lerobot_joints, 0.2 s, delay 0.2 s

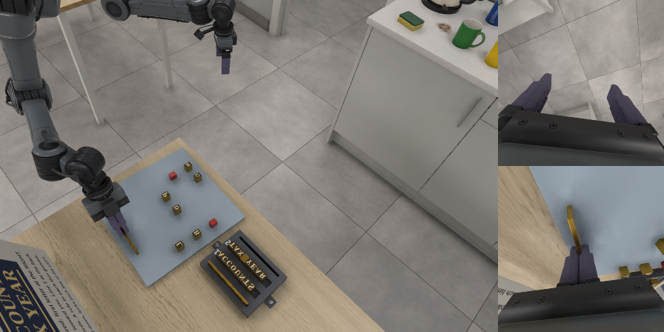R joints -15 -12 73 120 -51 -72 45, 162 -578 37, 19 -37 -91, 89 46 0, 6. L joints 27 -12 -22 72 1 -102 23, 545 18 75, 0 0 -100, 0 100 0, 94. Torso joints 527. Base. Camera 329 -1063 932, 19 56 -80, 97 -23 7
{"right_j1.pos": -15.1, "right_j2.pos": -12.2, "right_j3.pos": 73.2, "right_j4.pos": 119.5, "right_j5.pos": -51.3, "right_j6.pos": -71.5, "right_j7.pos": 44.8, "right_grip.pos": 6, "left_j1.pos": 27.4, "left_j2.pos": -11.6, "left_j3.pos": -21.8, "left_j4.pos": 72.2, "left_j5.pos": 1.3, "left_j6.pos": -101.8, "left_j7.pos": 23.3, "left_grip.pos": 100, "t1.pos": 526.9, "forward.pos": 0.0, "left.pos": 0.0, "turn_left.pos": 0.0}

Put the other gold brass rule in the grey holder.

{"right_j1.pos": -11.8, "right_j2.pos": -12.4, "right_j3.pos": 76.4, "right_j4.pos": 120.2, "right_j5.pos": -55.7, "right_j6.pos": -73.5, "right_j7.pos": 45.5, "right_grip.pos": 0, "left_j1.pos": 27.5, "left_j2.pos": -11.7, "left_j3.pos": -21.8, "left_j4.pos": 72.0, "left_j5.pos": 1.3, "left_j6.pos": -101.7, "left_j7.pos": 23.3, "left_grip.pos": 100, "t1.pos": 526.9, "forward.pos": 0.2, "left.pos": 0.1, "turn_left.pos": 0.0}
